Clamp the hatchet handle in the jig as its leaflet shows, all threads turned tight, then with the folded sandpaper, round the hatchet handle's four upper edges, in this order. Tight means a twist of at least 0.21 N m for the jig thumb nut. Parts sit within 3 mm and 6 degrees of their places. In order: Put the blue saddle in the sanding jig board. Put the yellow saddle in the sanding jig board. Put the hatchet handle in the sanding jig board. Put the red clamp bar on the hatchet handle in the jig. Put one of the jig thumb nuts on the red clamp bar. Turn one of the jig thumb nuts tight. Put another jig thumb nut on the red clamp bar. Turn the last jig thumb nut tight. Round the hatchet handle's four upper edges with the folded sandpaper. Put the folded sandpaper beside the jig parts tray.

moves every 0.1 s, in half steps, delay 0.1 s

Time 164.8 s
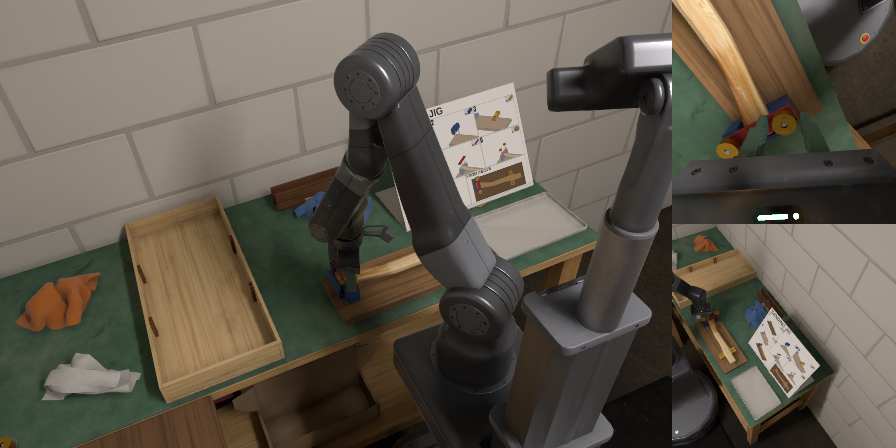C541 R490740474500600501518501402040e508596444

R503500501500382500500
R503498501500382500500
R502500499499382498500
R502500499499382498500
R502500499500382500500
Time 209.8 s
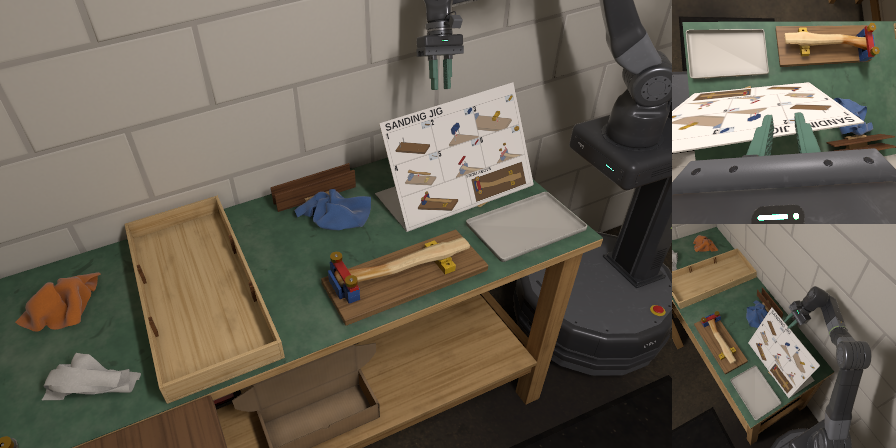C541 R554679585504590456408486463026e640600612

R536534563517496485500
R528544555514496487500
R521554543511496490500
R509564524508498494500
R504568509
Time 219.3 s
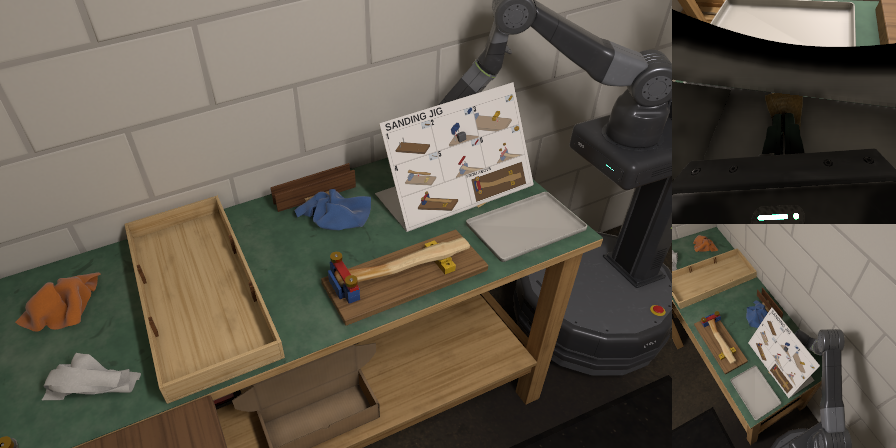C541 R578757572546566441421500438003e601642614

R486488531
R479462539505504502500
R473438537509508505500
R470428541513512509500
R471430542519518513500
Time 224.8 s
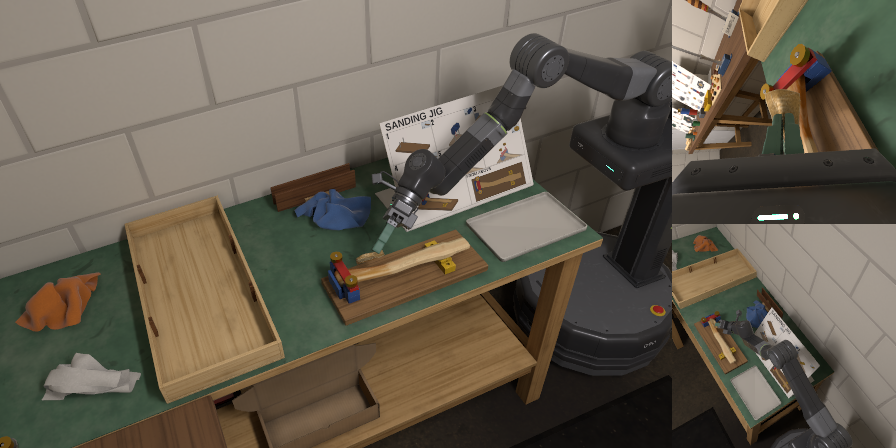C541 R504735492445555437492571570003e605653561

R501498502500502500500
hold
hold
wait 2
R502498504
hold
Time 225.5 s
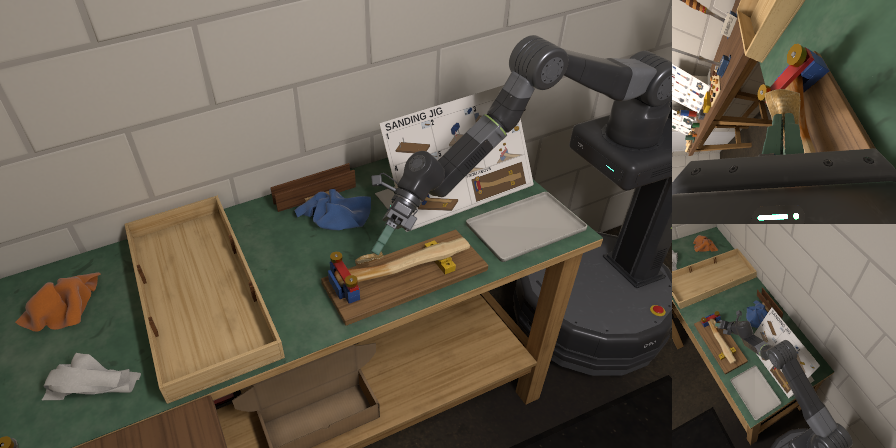C541 R504735493444555438493571570003e605653561

hold
hold
R502512504500500500497
R500526504
R501530502498500501500
R503526501
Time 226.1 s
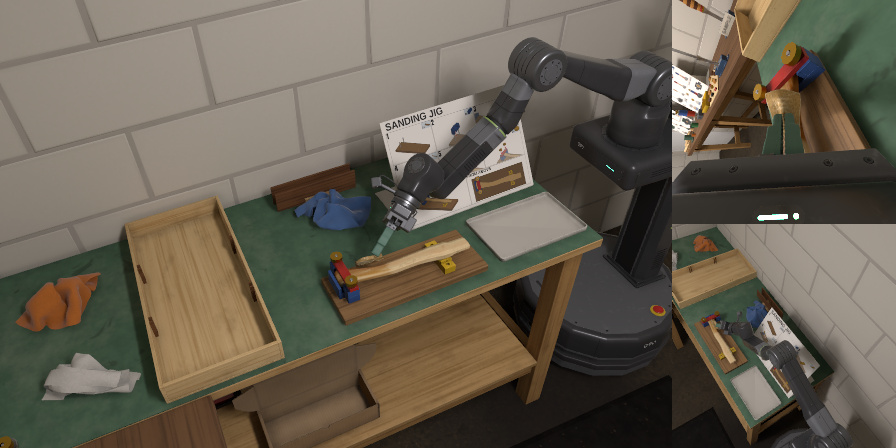C541 R504739493445555438492571570002e604656560

R505518497
R505512496
hold
hold
hold
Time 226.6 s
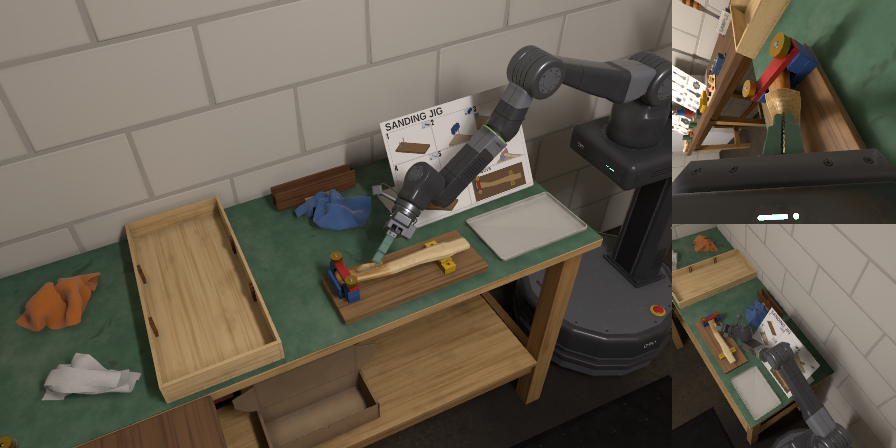C541 R504743493444554437492572569002e604658559

R514502502
R531504505
R544504508
R547504511
R529504504
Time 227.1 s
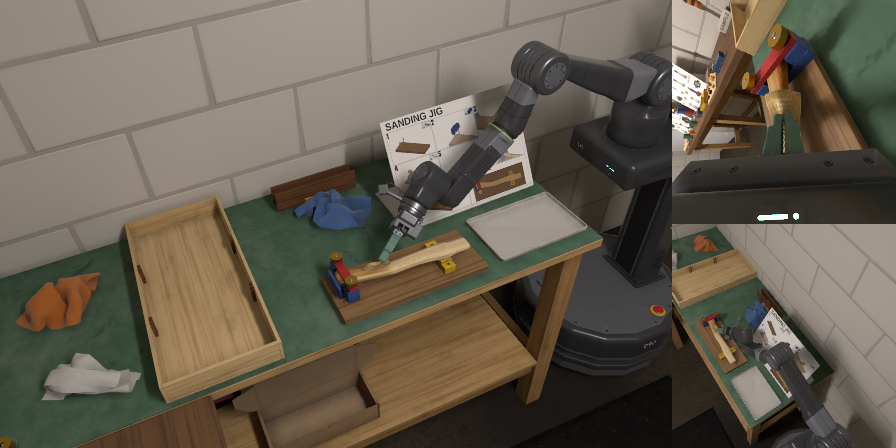C541 R510743494444554437492572569002e608652557

R497504493
R473506484
R462506480
hold
R513508498
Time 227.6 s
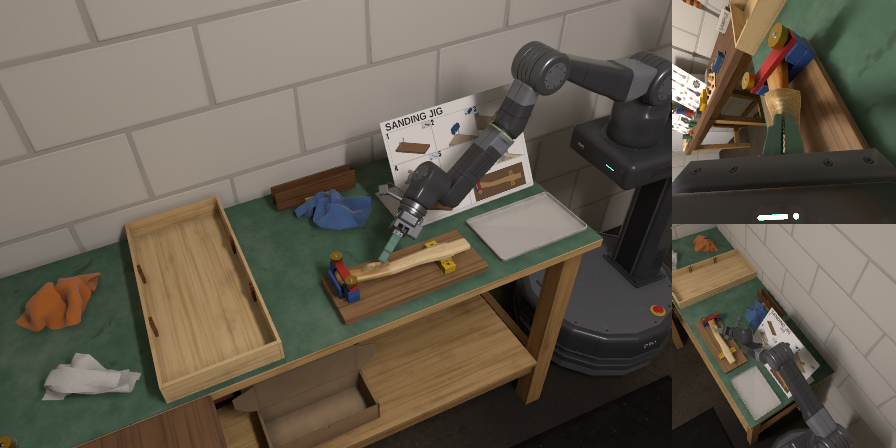C541 R506743493444554438492572569002e605657558

R538508506
R547506511
hold
R498506492
R474506483
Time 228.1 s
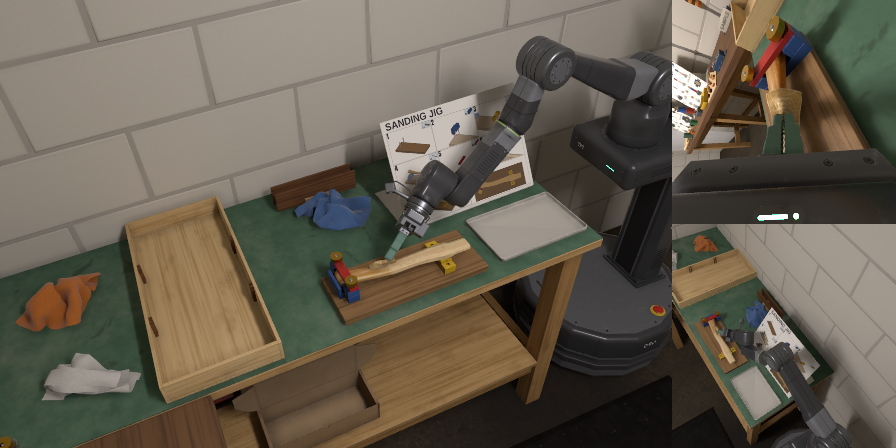C541 R511743495444554438492572569002e608652557

R462506480
R478506486
R514508498
R538508506
R547506511
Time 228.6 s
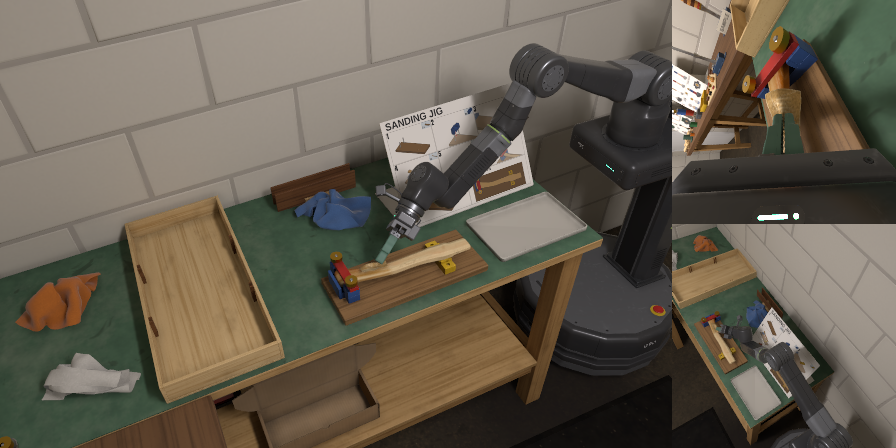C541 R508743493444554437492572569002e607654557

hold
R498506492
R474506483
R462506480
R481506487
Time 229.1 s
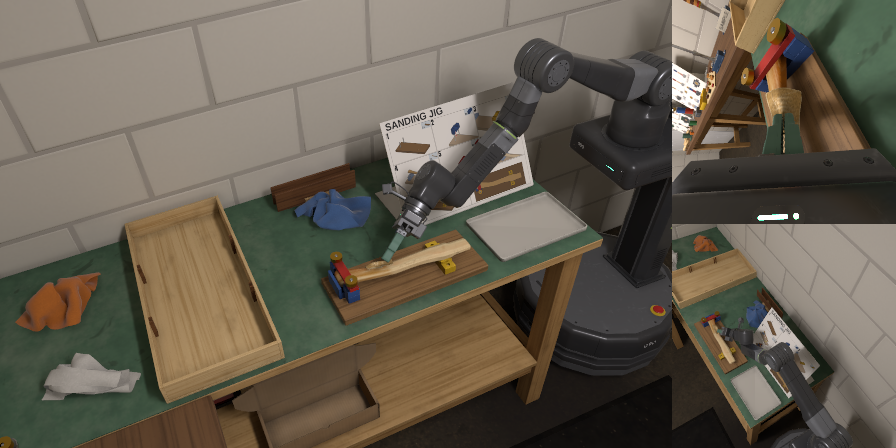C541 R508743493444554438492572569002e606656558

R522508500
R562508515
R594506531
R609506539
R609506539
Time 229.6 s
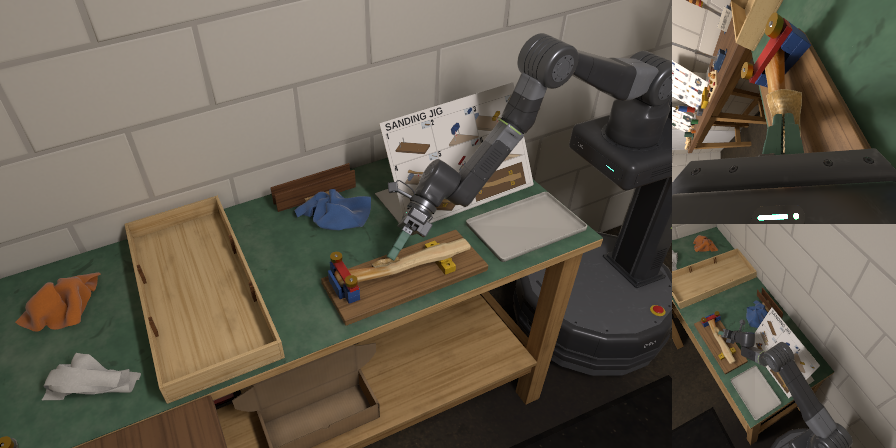C541 R519743498443553437492572569002e613644556

R601508536
R594510531
R582508523
R569508516
R538508506
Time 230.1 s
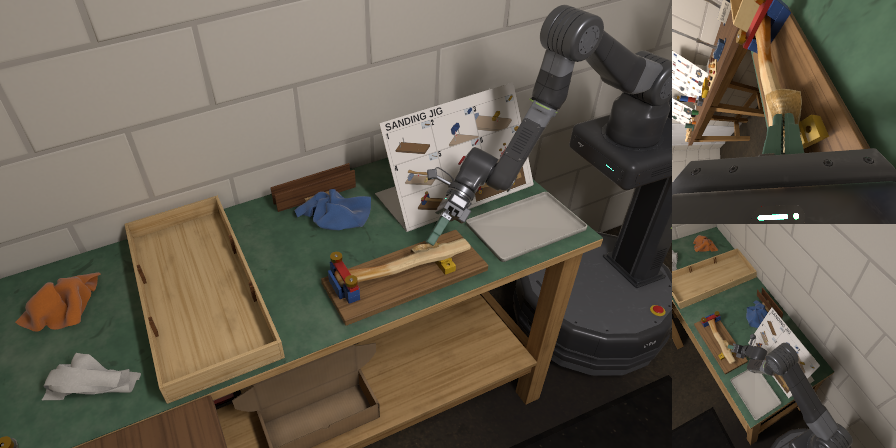C541 R542743508443553438492572569002e621632555

R496508491
R459508479
R439506469
R432506464
R431506462
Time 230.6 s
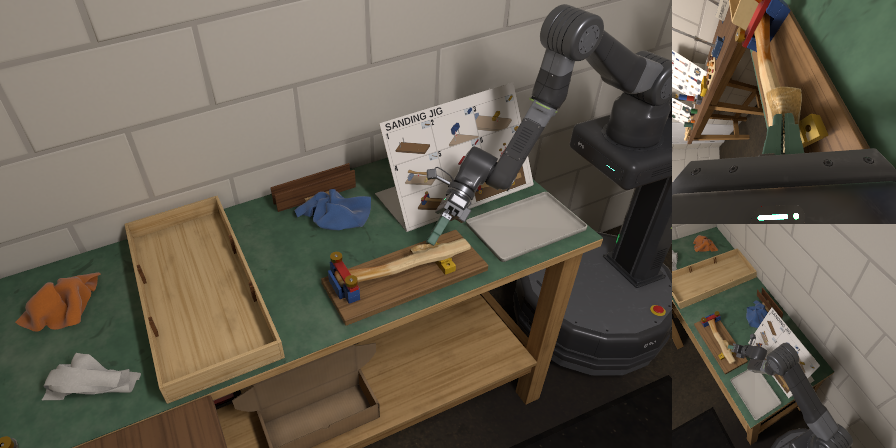C541 R535743505444554438492572569002e617637556

R431504462
R432504464
R430504464
R431502466
R434502469
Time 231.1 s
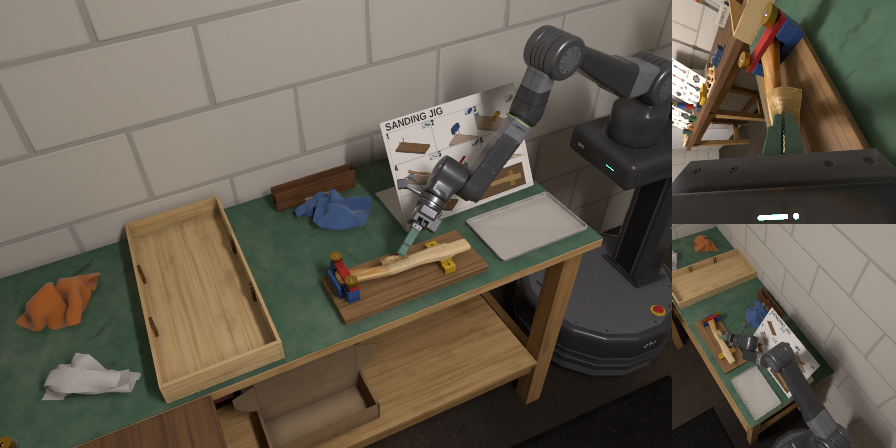C541 R516743496444555438492571570002e609650557

R441504473
hold
R518506500
R560506516
R592504532
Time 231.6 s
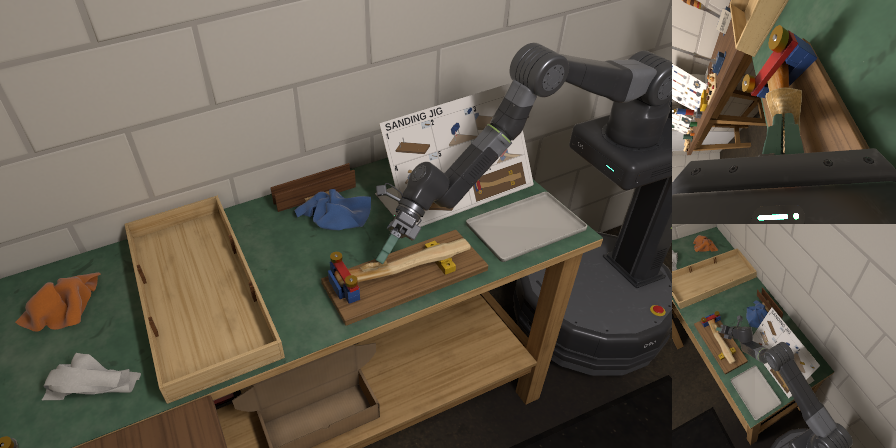C541 R509743494444554437492572569002e608652557

R607504538
R607506540
R601508536501498497500
R594508531
R582508523
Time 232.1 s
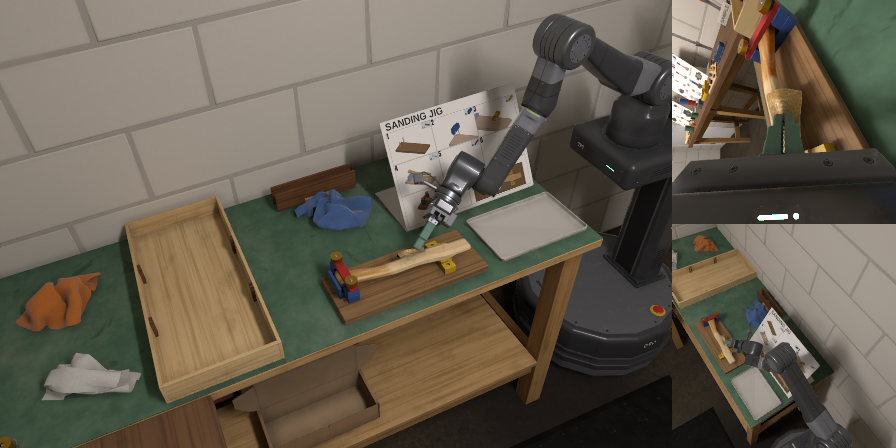C541 R534743505443553437492572569002e618635556

R568508519
hold
R496508491
R460508477
R439506469
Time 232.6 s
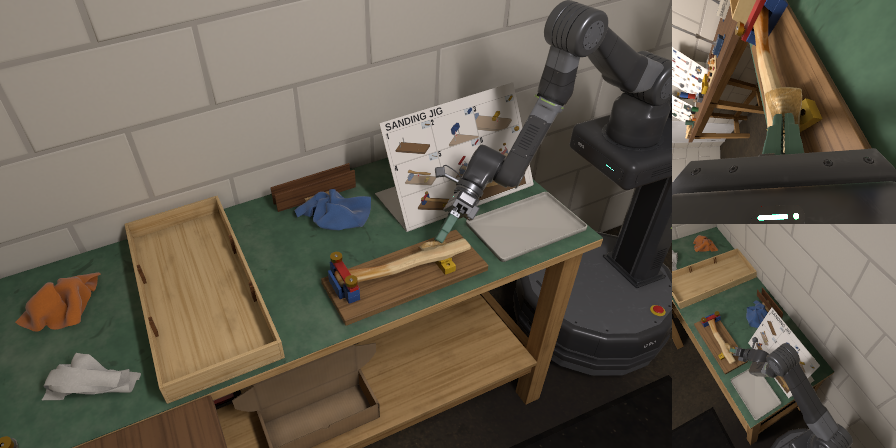C541 R542743508444554437492572569002e619633556

R431506466
R431506462
R431504462
R432504464
R430504464
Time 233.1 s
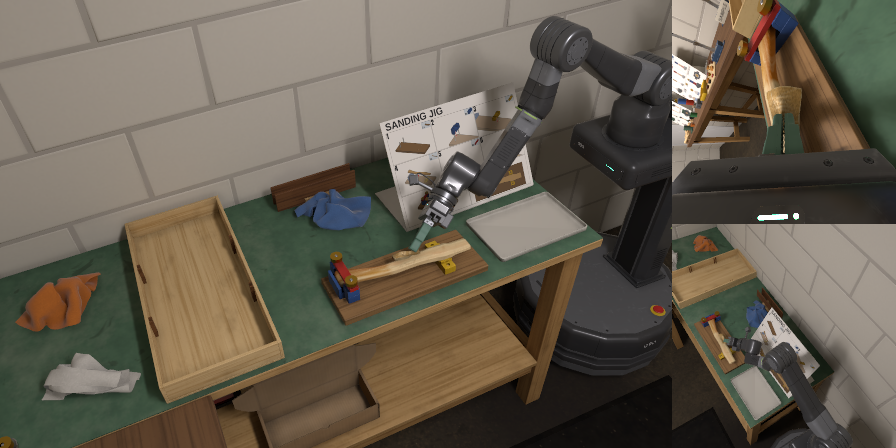C541 R523743500445555437492572569002e612644556

R433502465
R434502469
R441504473
R457504480
R482504491
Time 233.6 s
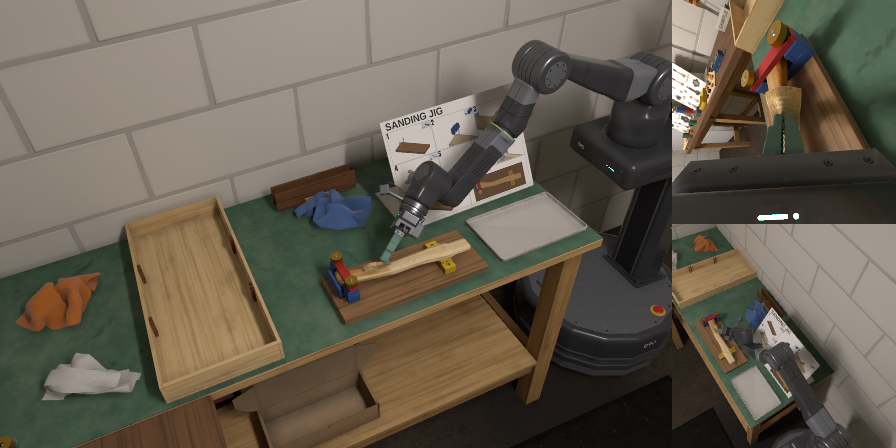C541 R506743493444555437492572569002e605658559

hold
R500506496
hold
hold
R505506496
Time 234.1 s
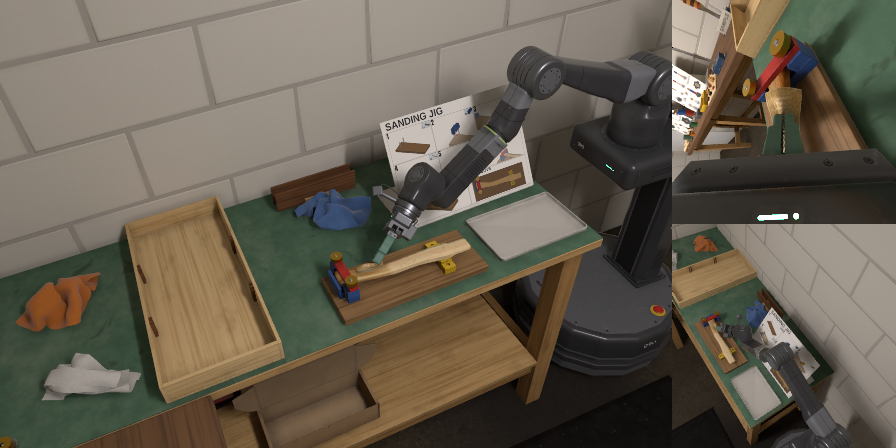C541 R504743492444554437492572569002e604659559

R523506502
R547506511
R577506523
R599504535
R607506540
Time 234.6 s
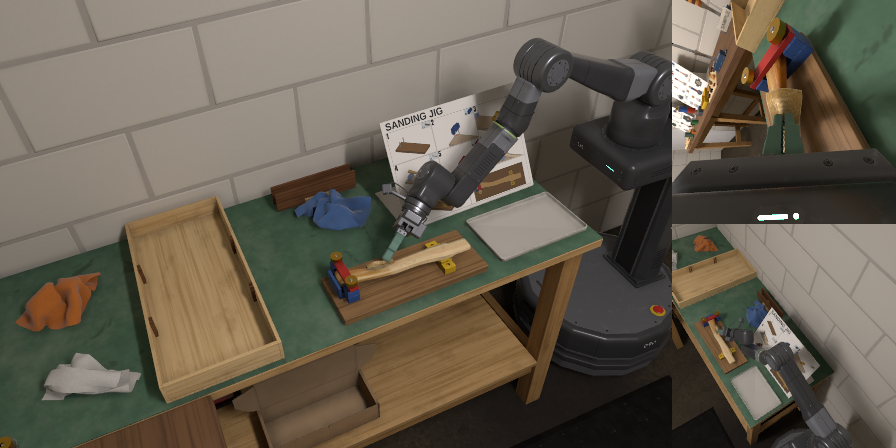C541 R515743496444554437492572568002e611647556

R607508540
R599508535
R589508529
R576508521
R562508515
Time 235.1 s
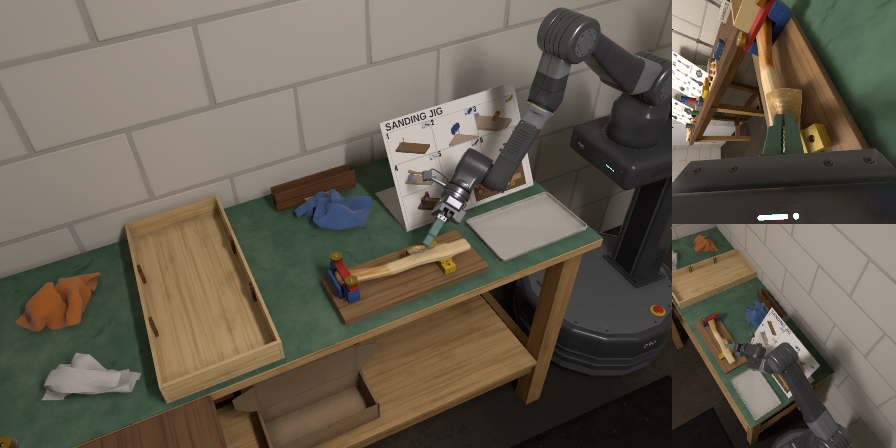C541 R540743507443553437492572569002e620633556

R523508502
R483506488
R450506475
R434506467
R432506464
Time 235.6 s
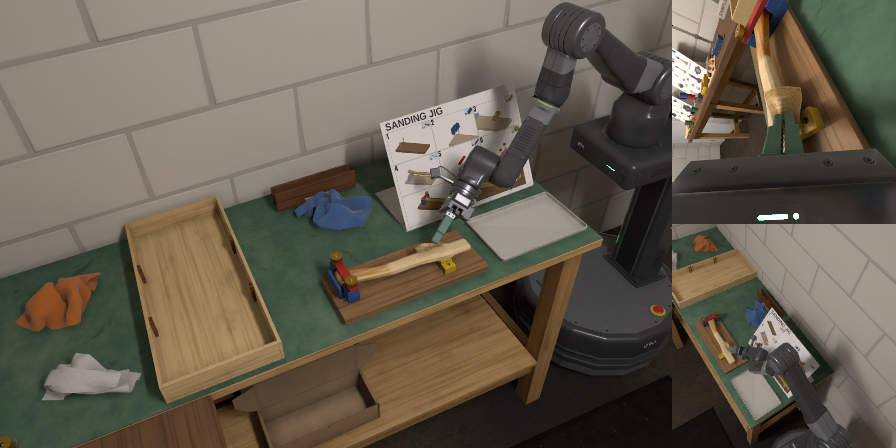C541 R537743506444554437492572569002e617636556

R432506464
R432504464
R430504464
R431504466
R434504467
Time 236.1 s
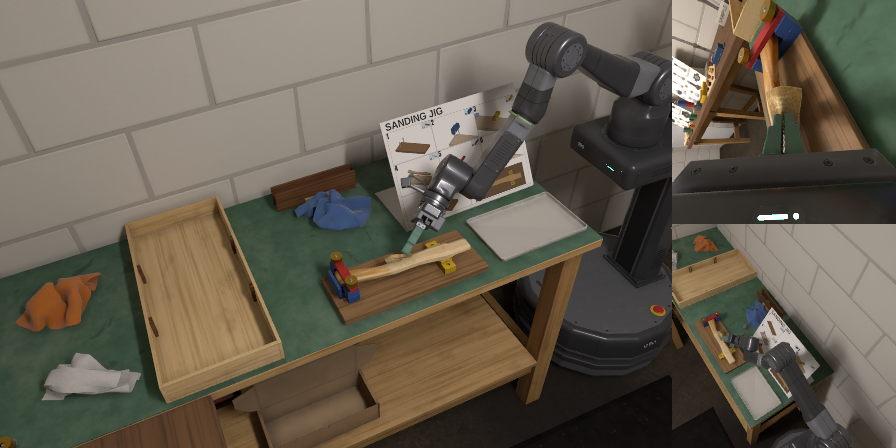C541 R518743498445555437492572569002e610648557

R437504470
R444504476
R482504491
R529506506
R572506521
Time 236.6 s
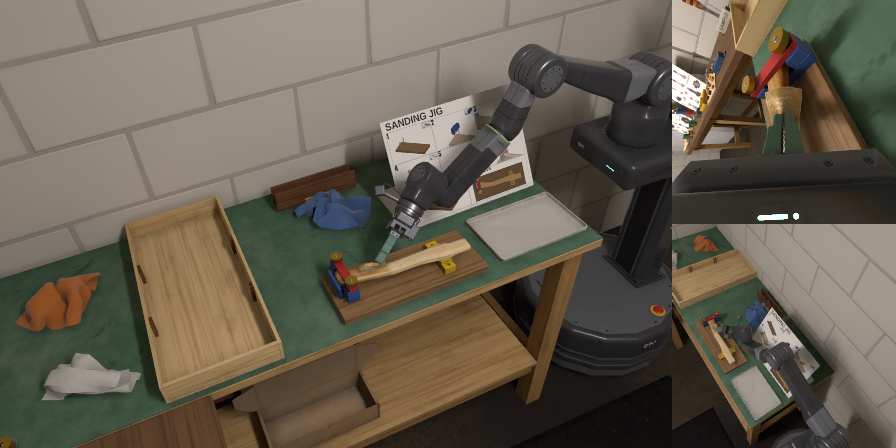C541 R507743493444554437492572569002e606655558

R599504533
R609506539
R607508540
R599508535
R590508531
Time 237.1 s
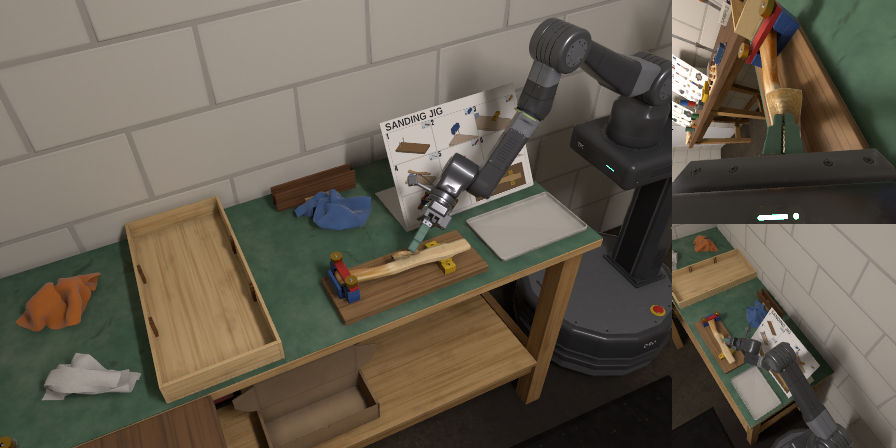C541 R531743504444553437492572569002e617637556

R577508523
R562508515
R523508502
R482506486
R452506474
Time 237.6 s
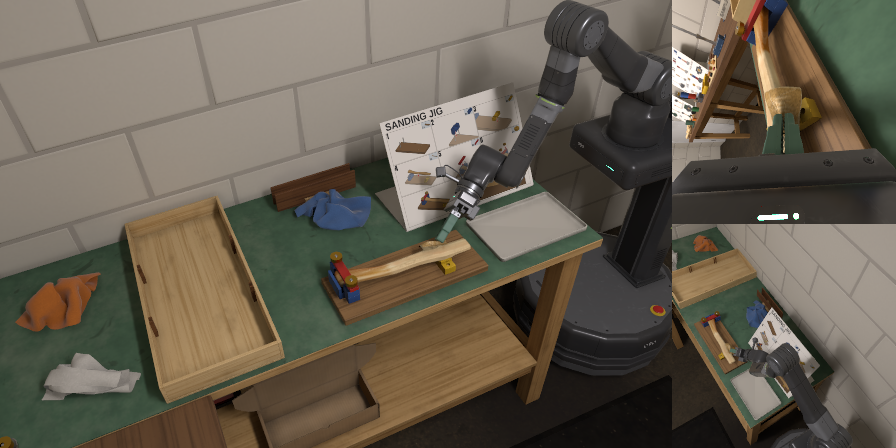C541 R544743509444554437492572569002e620633556

R434506467
R430508464
R431506462
R432504464
R433504465
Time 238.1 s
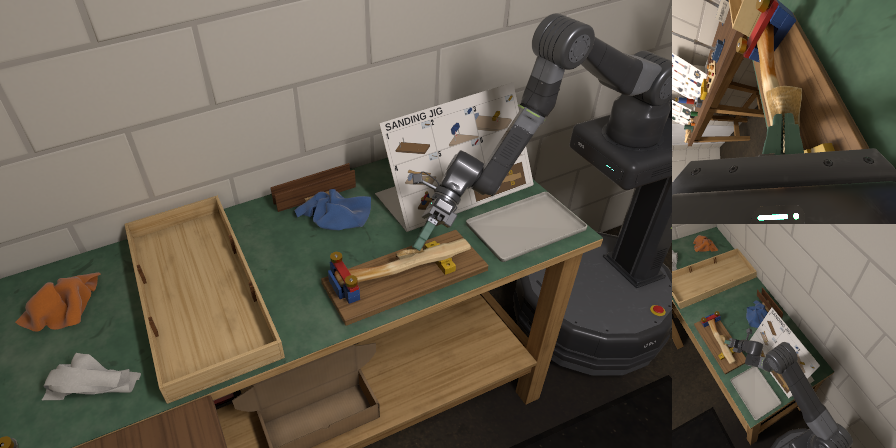C541 R526743501444554437492572569002e613643556

R433504465
R433504465
R435504471
R444504476
R484504490
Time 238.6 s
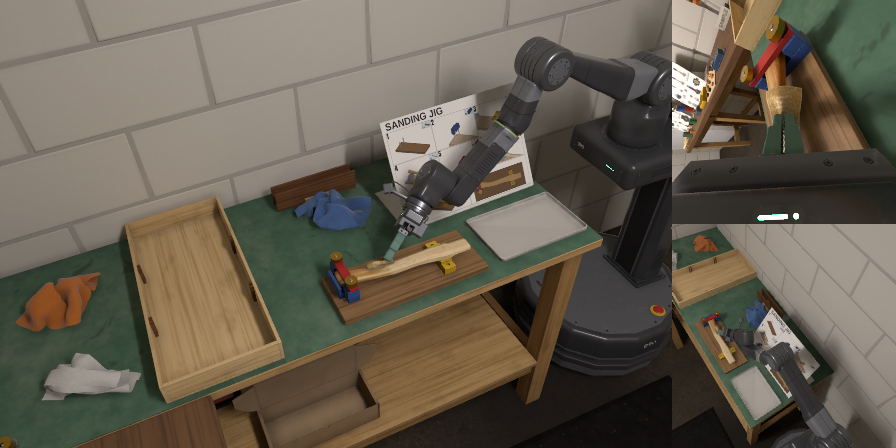C541 R508743493445555437492572569002e605656558

R531506505
R572506521
R598506533
R607506540
R607508540
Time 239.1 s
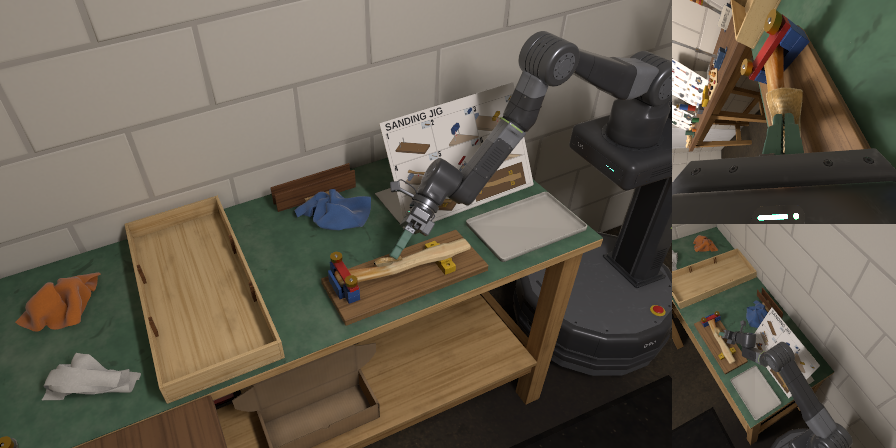C541 R521743499444553437492572569002e613643556

R601508536
R590508531
R576510521
R562508515
R526508503
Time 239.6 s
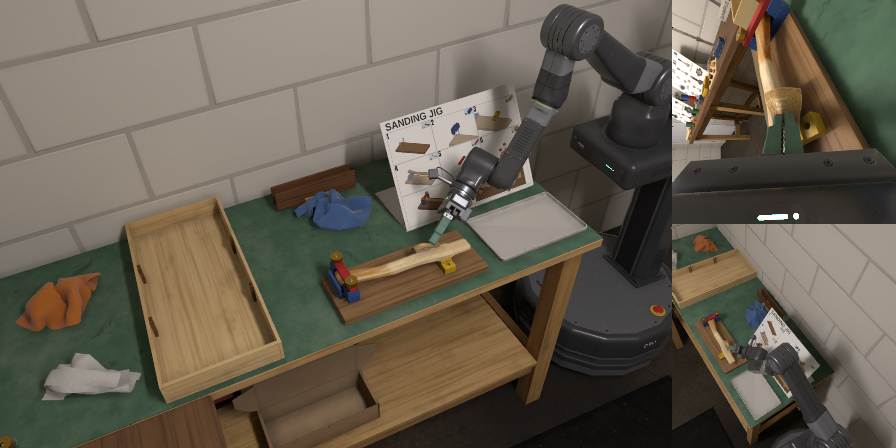C541 R543743508443553437492572569002e621632556

R483508488
R450506475
R434506467
R432506464
R434506463
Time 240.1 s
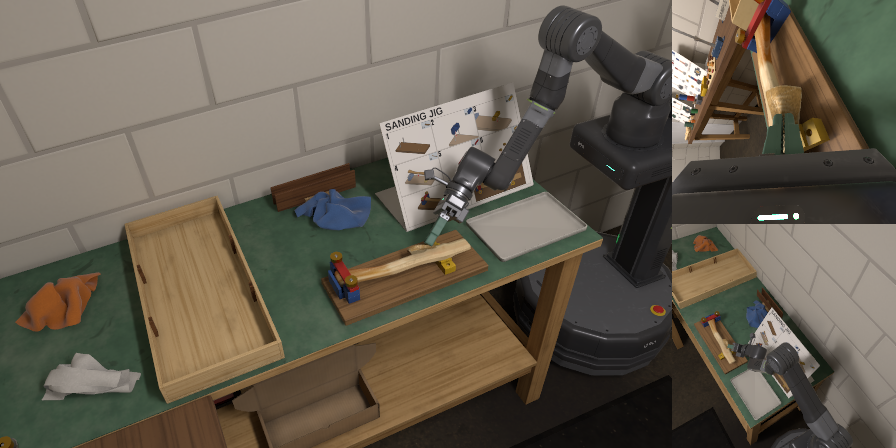C541 R534743505444554437492572569002e616638556

R457506474
R482506486
hold
hold
hold
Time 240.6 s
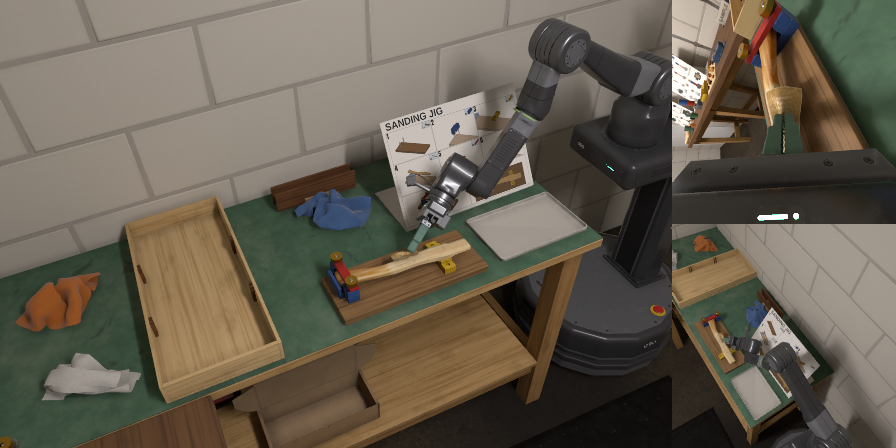C541 R526743501444554437492572569002e614642556

R480506485
R451504472
R433504465
R431504466
R437504470
